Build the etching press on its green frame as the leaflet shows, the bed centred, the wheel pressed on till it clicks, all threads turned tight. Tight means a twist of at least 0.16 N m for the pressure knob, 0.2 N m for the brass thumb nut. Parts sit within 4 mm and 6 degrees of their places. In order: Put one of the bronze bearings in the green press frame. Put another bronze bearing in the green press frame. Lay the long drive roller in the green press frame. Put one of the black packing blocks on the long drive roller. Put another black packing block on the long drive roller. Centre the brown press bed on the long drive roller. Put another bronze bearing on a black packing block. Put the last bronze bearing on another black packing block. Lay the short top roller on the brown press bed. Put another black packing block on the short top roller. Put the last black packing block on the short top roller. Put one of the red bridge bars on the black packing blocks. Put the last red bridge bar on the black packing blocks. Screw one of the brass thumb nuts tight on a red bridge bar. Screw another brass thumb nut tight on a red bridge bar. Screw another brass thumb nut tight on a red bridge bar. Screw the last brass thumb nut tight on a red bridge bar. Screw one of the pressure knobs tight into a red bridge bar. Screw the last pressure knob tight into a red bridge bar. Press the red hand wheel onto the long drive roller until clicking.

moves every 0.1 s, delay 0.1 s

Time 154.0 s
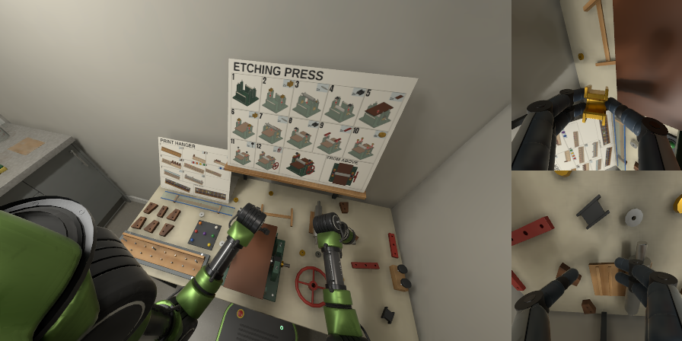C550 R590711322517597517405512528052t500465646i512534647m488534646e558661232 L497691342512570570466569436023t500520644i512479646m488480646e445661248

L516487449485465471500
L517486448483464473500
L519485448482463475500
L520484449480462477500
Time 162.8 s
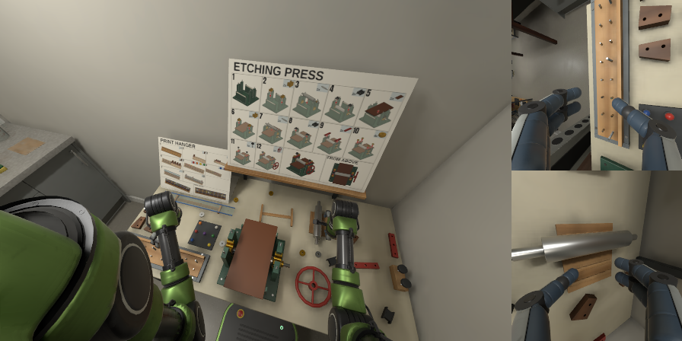C550 R585711342513585550523448582052t500465646i512534647m488534646e562659244 L409692318461584462533551579043t500531645i512470646m488470646e454661247

R498492503503537527500
R496493503501538527500
R494495503500538526500
R492497503499538526500
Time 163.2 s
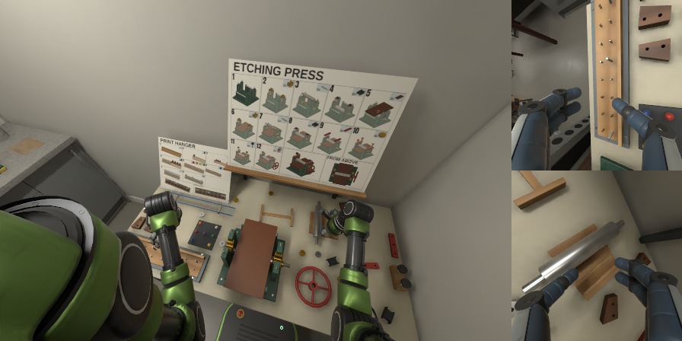C550 R585708343509586549568459560052t500465646i512534647m488534646e564659245 L409692318461584462533551579043t500531645i512470646m488470646e454661247

R491499504499538526500
R490500506498538525500
R490501508497538524500
R491501511495536523500
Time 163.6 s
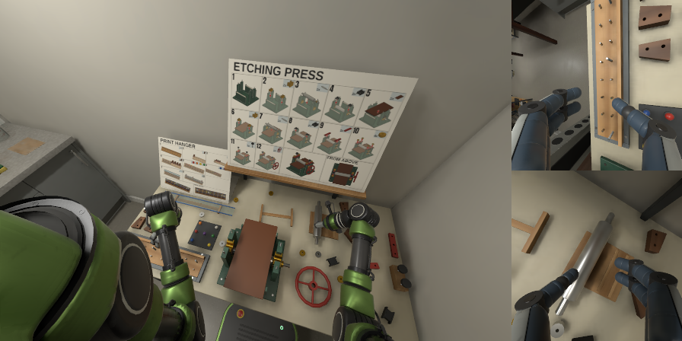C550 R582708345504589545596483524052t500465646i512534647m488534646e564659244 L409692318461584462533551579043t500531645i512470646m488470646e454661247

R492502513493533520500
R495504513494526516500
R496507510495518511500
R498506505
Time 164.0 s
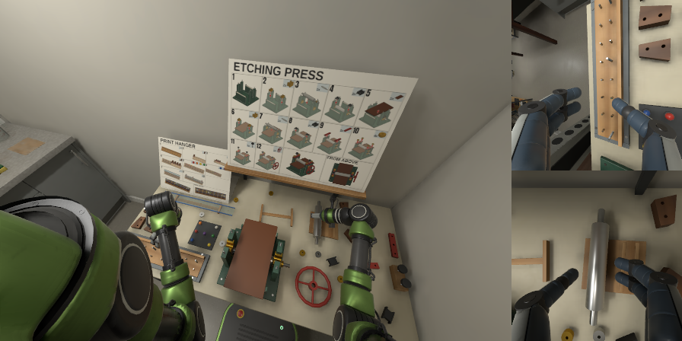C550 R579709349499592538599507487052t500465646i512534647m488534646e565659245 L409692318461584462533551579043t500531645i512470646m488470646e454661247

R499504501499504503500
hold
hold
R500499499
